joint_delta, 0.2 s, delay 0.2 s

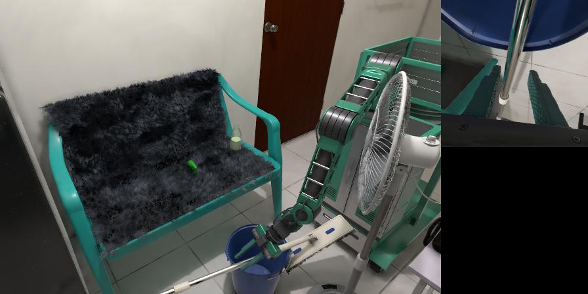R joints -14 94 -2 76 27 -23 24, 984 -55 312, 62 -30 -73, 18 95 -23, 42. Camera 1495 494 1331, -50 -68 -53, -81 59 0

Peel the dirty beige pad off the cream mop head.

R419564506445673555528496
